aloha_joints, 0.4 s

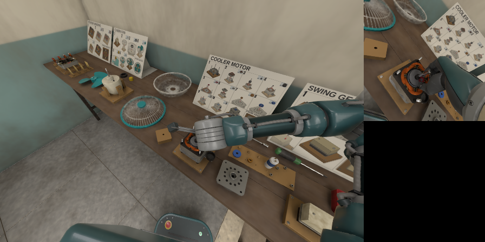R joints 99 31 -107 134 51 -86 109, 418 -4 115, 0 1 -100, 100 -2 -1, 8, tips 15 31 124, 15 63 125, 7 43 75, -10 40 66, -21 39 60. Torso joints 647. Base. Camera 129 13 565, 63 13 -76, 20 -98 0
[1.731, 0.540, -1.865, 2.341, 0.898, -1.509, 1.909, 0.08, 0.015, 0.031, 0.124, 0.015, 0.063, 0.125, 0.007, 0.043, 0.075, -0.010, 0.040, 0.066, -0.021, 0.039, 0.060, 0.647, 0.000, 0.000, 0.000]

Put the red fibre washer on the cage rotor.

[1.721, 0.539, -1.873, 2.338, 0.887, -1.506, 1.909, 0.03, 0.015, 0.034, 0.124, 0.015, 0.059, 0.125, 0.007, 0.043, 0.074, -0.010, 0.040, 0.066, -0.021, 0.039, 0.060, 0.647, 0.000, 0.000, 0.000]
